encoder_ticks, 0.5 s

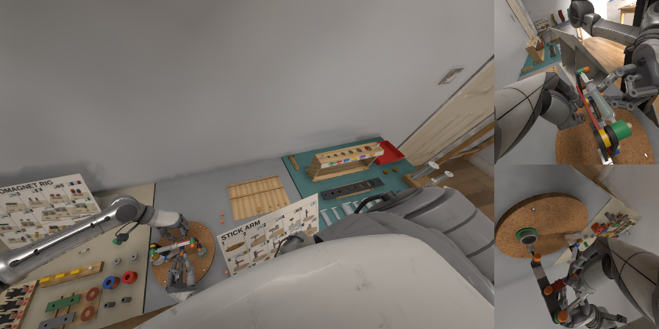R joints 12 3 -101 83 -62 -76 -21, 315 149 158, 99 -16 0, 13 81 -57, 6, tips 16 38 135, 26 59 135, 7 61 135, -11 47 60. L joints 41 54 -72 114 94 -55 -41, 390 151 162, -30 5 -95, 16 99 0, 11, tips 16 -37 134, 25 -64 136, 7 -64 135, -11 -65 131. Torso joints 944. Base. Head -24 52. Camera 122 -28 856, 56 -25 -79, -41 -91 0
2179,2081,904,2988,1346,1184,1812,6,16,38,135,26,59,135,7,61,135,-11,47,60,2511,2661,1228,3347,3117,1423,1585,11,16,-37,134,25,-64,136,7,-64,135,-11,-65,131,944,0,0,2048,1774,2640

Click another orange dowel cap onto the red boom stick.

2181,2081,907,2987,1348,1187,1811,0,13,50,132,24,54,133,7,55,132,-11,47,61,2511,2661,1228,3348,3118,1423,1585,11,17,-37,134,25,-64,136,7,-64,135,-11,-65,131,944,0,0,2048,1774,2640
